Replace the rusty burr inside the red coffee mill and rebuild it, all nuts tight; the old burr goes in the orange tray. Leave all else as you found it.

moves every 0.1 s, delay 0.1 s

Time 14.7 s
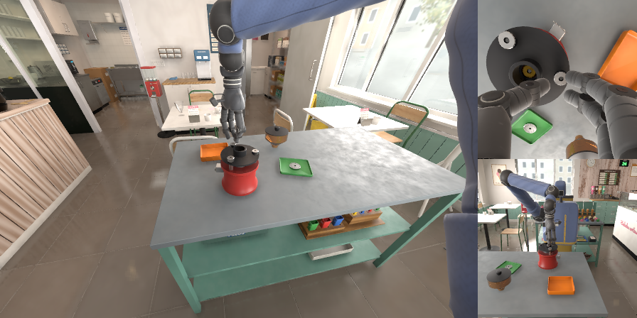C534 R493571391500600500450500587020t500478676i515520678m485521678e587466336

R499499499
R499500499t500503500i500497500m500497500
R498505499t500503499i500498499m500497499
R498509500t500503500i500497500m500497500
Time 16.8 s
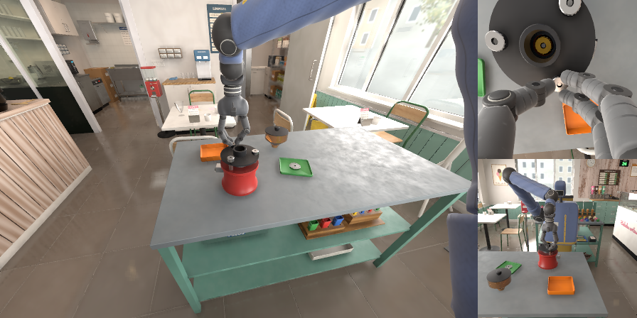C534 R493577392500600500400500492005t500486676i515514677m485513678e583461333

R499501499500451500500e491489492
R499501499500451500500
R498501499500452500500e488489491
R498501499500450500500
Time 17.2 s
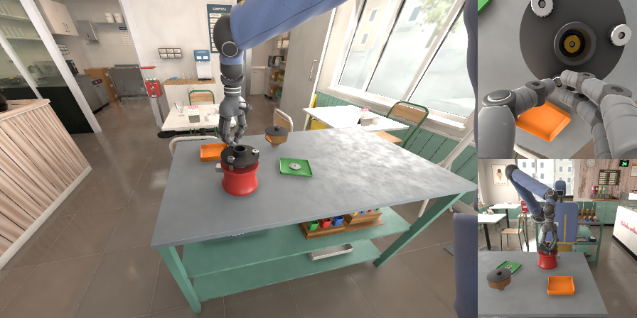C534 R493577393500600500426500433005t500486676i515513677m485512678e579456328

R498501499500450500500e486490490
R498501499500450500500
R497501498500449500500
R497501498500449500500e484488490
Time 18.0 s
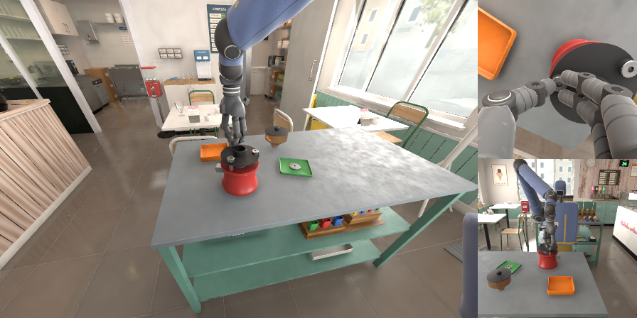C534 R492577393500600500572501430005t500486676i515514677m485512678e567444317

R498502497500453500500e487495494
R499502497500453500500e495499500
R499502497500452500500e499501502
R499502497500454500500e500502503
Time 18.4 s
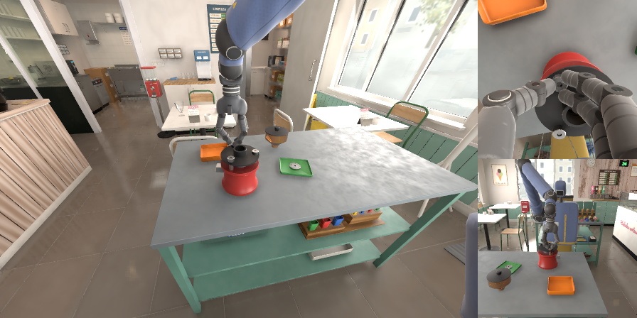C534 R491577393500600500600500497005t500486676i515514677m485513678e561441313

R499502497500454500500e501502503
R499502497500453500500m500497499e501503503
R499499497500466500500t500502500i500498500m500499500e503503504
R499493498500485500500t500499500i500501500m500499500e507503504
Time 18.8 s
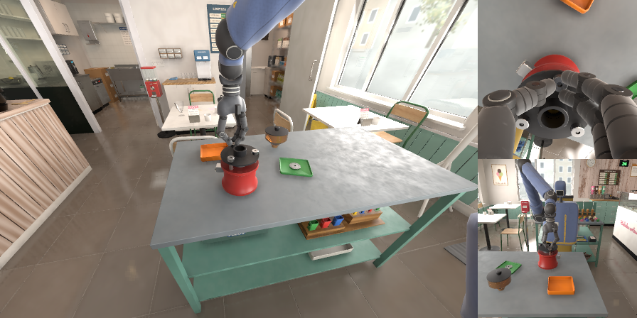C534 R492576392500600500580500560005t500486676i515514677m485513678e561440312

R499492499500509500500t500498500i500501500m500501500e523514518
R498494499500534500500t500496500i500503500m500503500e536527533
R500498500500547500500t500496500i500502500m500504500e529527531
R500500501500551499500
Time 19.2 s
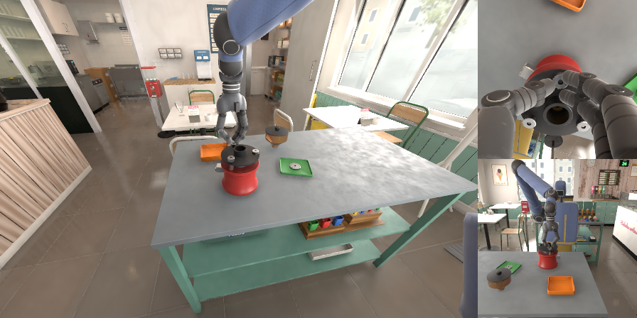C534 R491574392499600500589500546007t500485676i515516678m485514678e571446319

R498499500500550499500t500498500
R497498499500550500500m500501500
R499499499500550500500i500501501e510514514
R501499500500550500500
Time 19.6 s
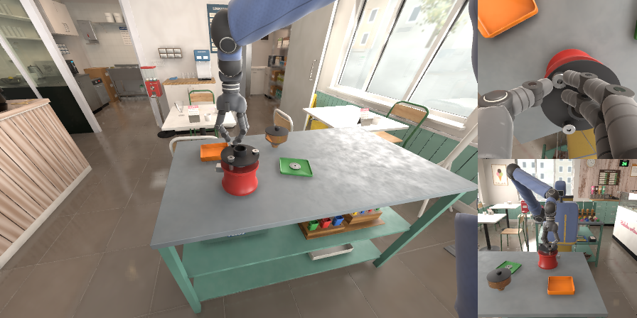C534 R491574392500600500592501461013t500482676i515517678m485517678e578454327

R500499500500549500500t500499501
R500499500500548500500e506514513
R501500500500548499500
R500499499500548499500
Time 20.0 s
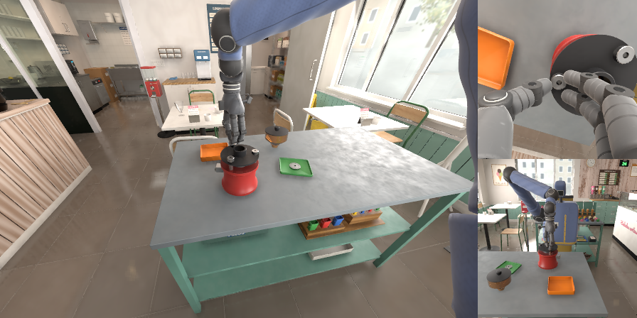C534 R492574393500600500540501409014t500481677i515518679m485517678e582459331

R500499498500549500500e507514511
R500499499500549500500
R500499499500548500500
R500499498500549500500e506513510
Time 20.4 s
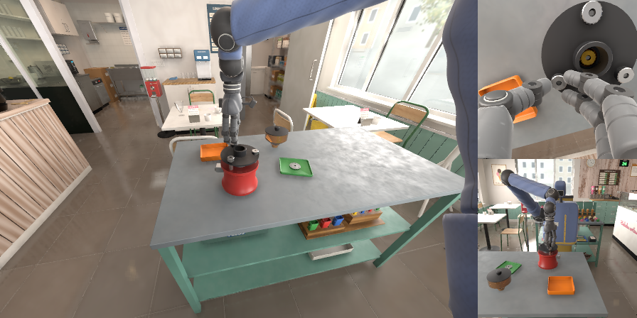C534 R492574393500600500467500406014t500481677i515518679m485517678e585465336

R500499498500548500500
R500499498500548500500e505512509
R500499498500548500500
R500499497500548500500
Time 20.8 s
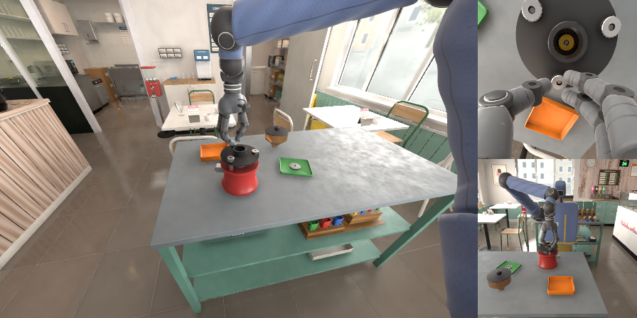C534 R492575393500600501417500445014t500481677i515518679m485517678e588470339

R499499497500547500500e504512508
R499499498500547500500
R499499498500546500500e502510507
R499498498500546500500
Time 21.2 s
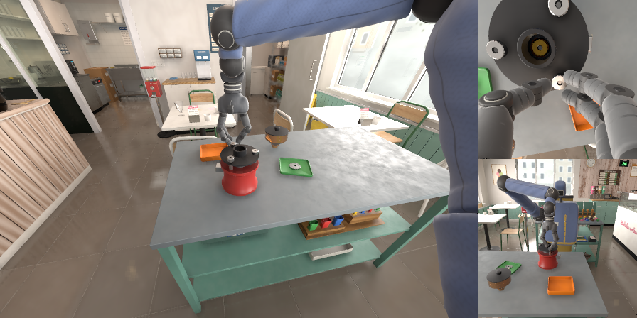C534 R493575392500600501403500523014t500481677i515518679m485517678e590475343

R498498497500545500500e502508506
R498499498500544500500e498497498
R498500498500540500500t500505500i500495500m500496500e498495497
R498504497500525500500t500504499i500497499m500497499e500500500
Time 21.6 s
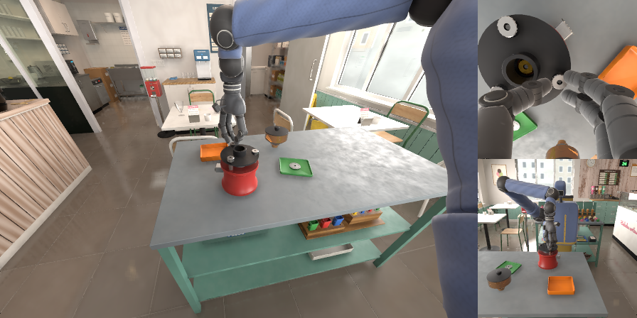C534 R492574391500600500439500580014t500481677i515518679m485517678e590476343

R499509499t500504500i500496500m500497500e500501501
Rt500503499i500497499m500497499e500501500
R500501499t500505498i500496499m500496499
hold
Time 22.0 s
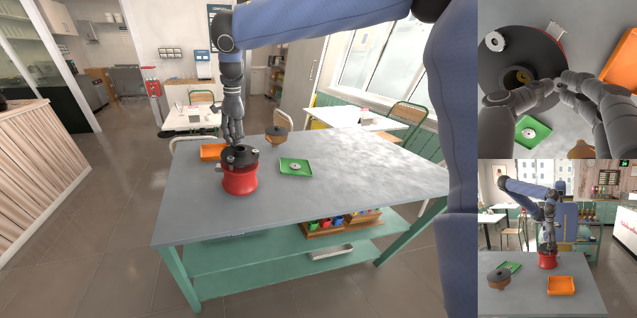C534 R492577392500600500451500587007t500484677i515514678m485514678e590475343

hold
R500501499500480500500
R500501499500460500500e498493496
R500501499500453500500
R500501499500453499500e495492495
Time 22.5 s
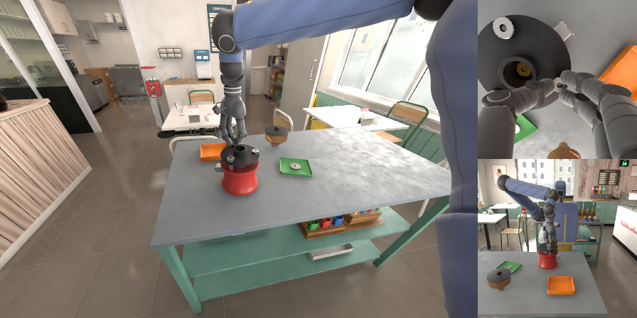C534 R492577392499600500428499570006t500485676i515514678m485514678e590473342

R500501500500452499500
R499501500500451500500e494490494
R499502500500451500500
R499502499500451500500e493490493
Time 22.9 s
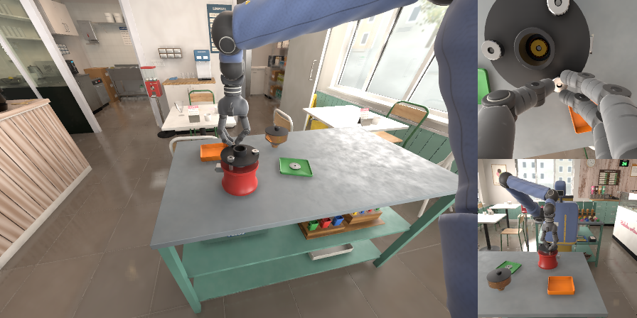C534 R493577392500600500401500514006t500485676i515513678m485513677e588468338

R499501499500451500500
R499501499500450499500
R498501499501450499500e491489493
R498502499501451500500
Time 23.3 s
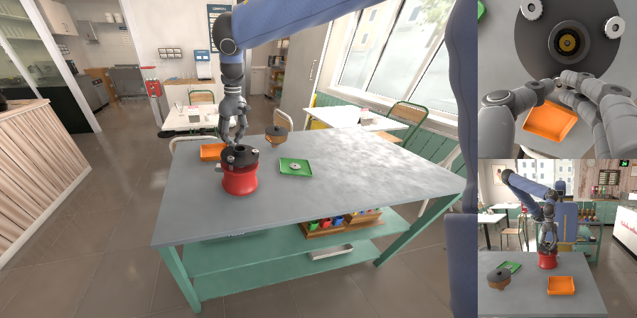C534 R492577393500600500424500435006t500485676i515513678m485513677e584463335

R498501499500451500500e491489491
R498501499500451500500
R498501498500450500500e489489491
R498502498500450500500
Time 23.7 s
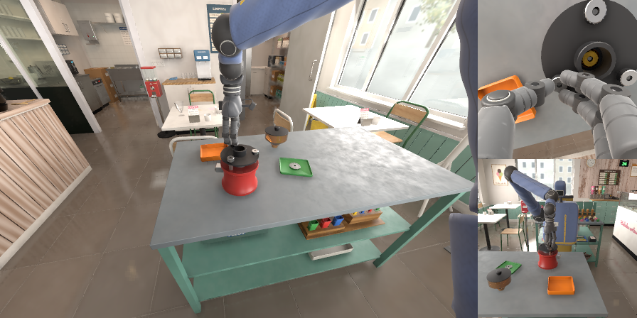C534 R492577393500600500487500401006t500485676i515513678m485513677e580458330

R498502498500450500500
R498501498500449500500e488489490
R497501497501448500500
R498501497501448500500e486488488
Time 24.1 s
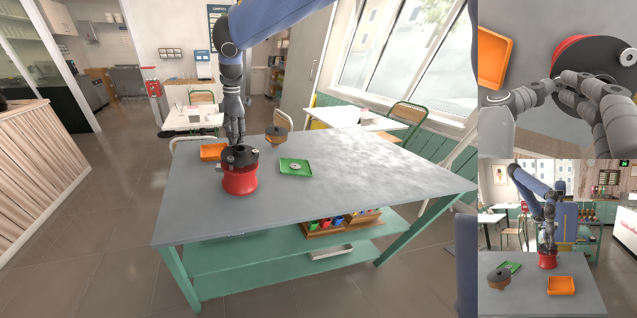C534 R492577393500600500558500419006t500485676i515513677m485513677e575452325

R498502497500448500500
R498501497500448500500
R499501497500448500500e485489488
R499502496500449500500
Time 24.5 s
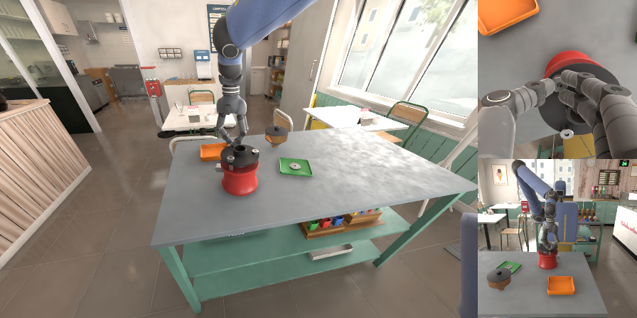C534 R491577393500600500599500484006t500485676i515513678m485513677e569446319

R499502496500450500500
R499501497500451500500
R500498497500465500500t500502500i500498500m500499500
R499493498500484500500t500499500i500499500m500499500e504501500
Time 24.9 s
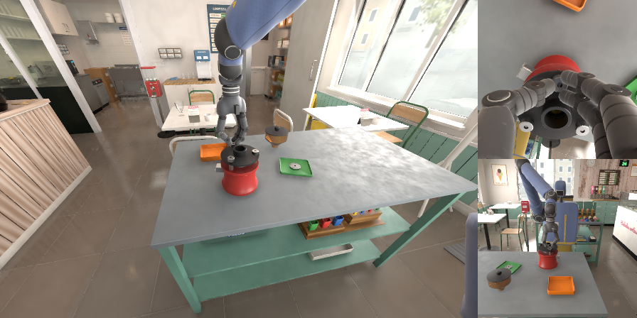C534 R491577392500600500583500555006t500486676i515514678m485513678e562441313

R499492499500509500500t500497500i500501500m500502500e524515519
R499495500500534500500t500496500i500502499m500503499e537528534
R500498500500547500500m500503500
R499499500499550500500t500498500i500503500m500503500
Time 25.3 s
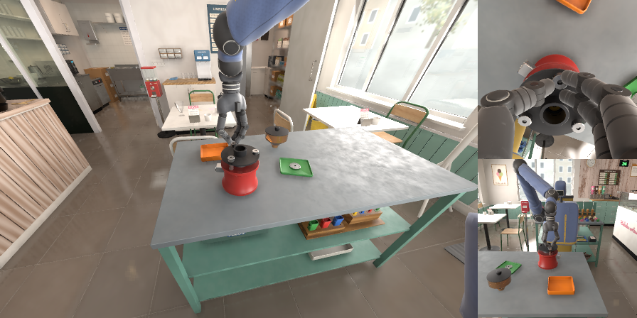C534 R492574392500600501584500554007t500485676i515514678m485514678e571446319

R497498499500550500500t500498501m500502501
R498498499500550500500
R500499500500550500500e509515515
R501500501500550500500
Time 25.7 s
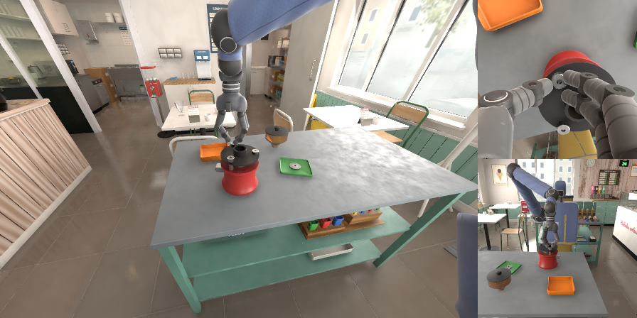C534 R491574392500600500598500480013t500482676i515517678m485517678e578454326

R500500500500549499500
R500499499500548499500e506513512
R500499499500549500500
R500498499500548500500e508514511
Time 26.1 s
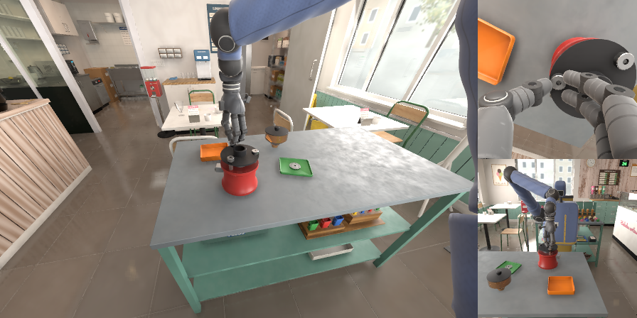C534 R492574393500600500549500413014t500481677i515517678m485517678e582459331

R500499499500548500500
R500499499500548500500e506513511
R500499499500548500500
R500499498500548500500
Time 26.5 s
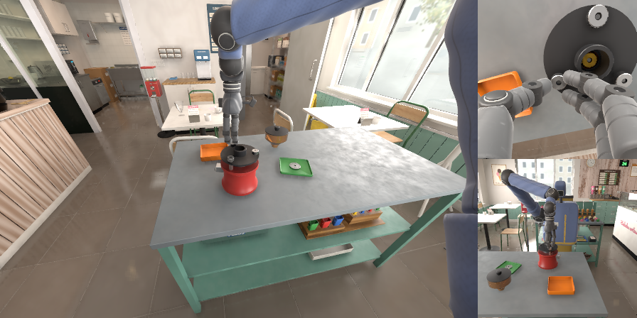C534 R492574393500600500476500403014t500481677i515517678m485517678e586465336

R500499498499549500500e505513510
R500499498500549500500
R500498498500549500500
R500500497500548500500e504512509
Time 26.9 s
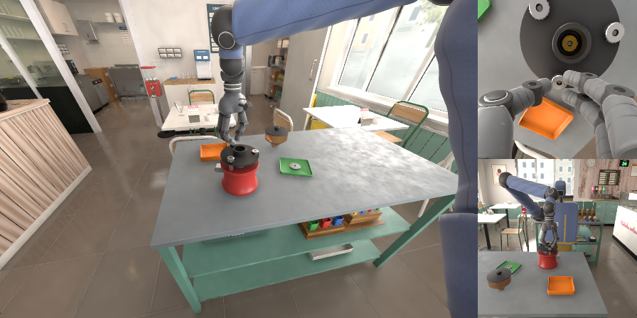C534 R492574392500600501417500445014t500481677i515517678m485517678e589470339

R499499498500547500500
R499499497500547500500e502511507
R499500498499546500500
R499498498500547500500
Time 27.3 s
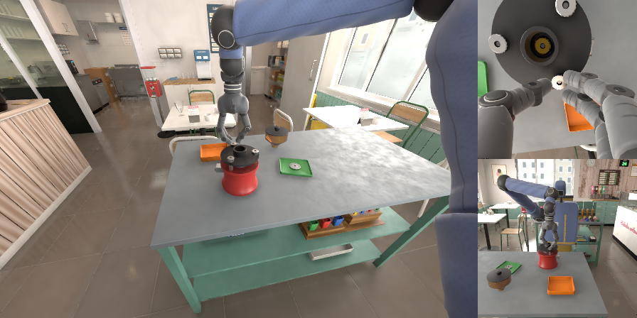C534 R493574392500600501400500505014t500481677i515517678m485517678e590475342

R499498498500545500500e501507505
R498499497500543500500e497494497
R498500497500540500500t500504500i500497500m500496500e497494497
R498504498500524500500t500503499i500499500m500498499e499500501
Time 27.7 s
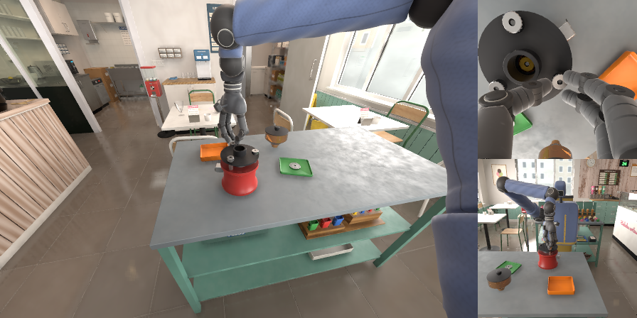C534 R492574391500600500434500575014t500481677i515517678m485517678e590476343

R499509499t500506498i500496499m500496499e499501501
R499506499500501500500t500501500i500499500m500499500
Rt500504499i500497499m500497499
hold
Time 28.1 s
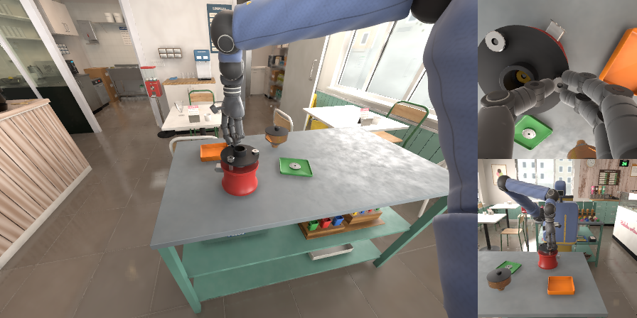C534 R492577391500600500452500587008t500485676i515515677m485515677e590475343

hold
R500501499500480500500m500497499
R500501499500460500500e498494496
R500501500500453500500
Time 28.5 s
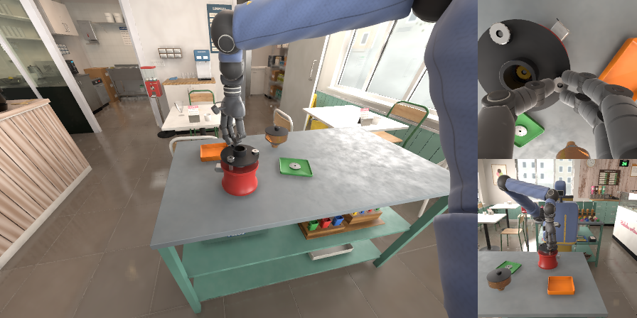C534 R492577391500600500442500581007t500485676i515515677m485514677e590475343

R500501500500452500500e496491494
R499501500500452500500
R499501499500452500500
R499501500500450500500e494490493
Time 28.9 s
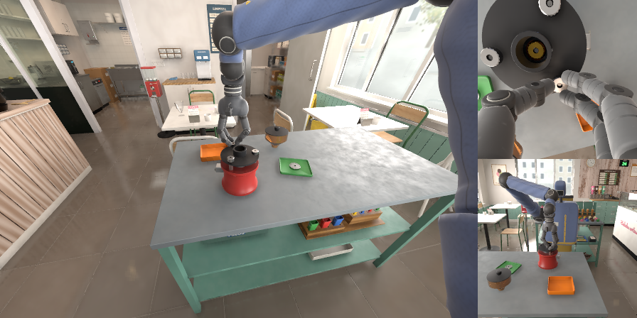C534 R493577392500600500401500514007t500485676i515515677m485514677e588470339

R499501500500451500500
R498501499501450499500
R498501499500450500500e491489493
R498501499500451500500
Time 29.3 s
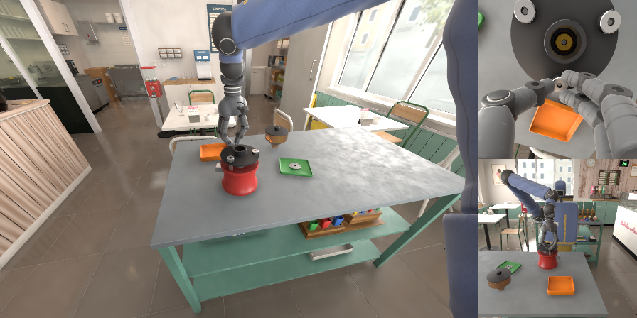C534 R493577393500600500413500451007t500485676i515515677m485514677e585465336

R498501499500451500500
R498501498500450500500e490489491
R498501498500451500500
R498501498501450500500
